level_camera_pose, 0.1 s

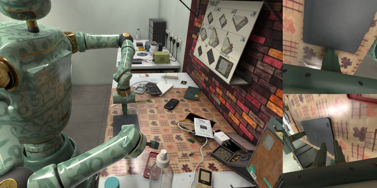R -46 508 526, -10 69 72, 10 73 -68, 18. L -82 541 771, 1 100 0, -99 1 -13, 0. Base. Camera 553, 1 48 88, 100 -1 0
R488627381490569572510573432018 L480635443501600500401501487000 B500500500

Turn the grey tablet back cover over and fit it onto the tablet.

R489627381490569572510573432018
